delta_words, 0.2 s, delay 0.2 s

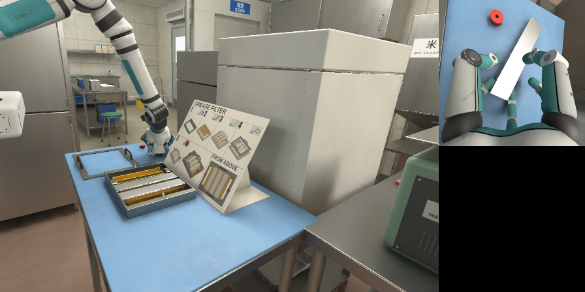R -260 371 1061, -14 76 63, 98 20 -2, 71, tips 0 -43 146, 41 -14 147, 25 35 147, -26 36 146, -41 -14 146. Base. Camera 408, 1 32 95, 100 -4 0

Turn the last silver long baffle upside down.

R up 2 away 2 open 17t500491500i508497500m506508500r492503500l490502500 B500500500
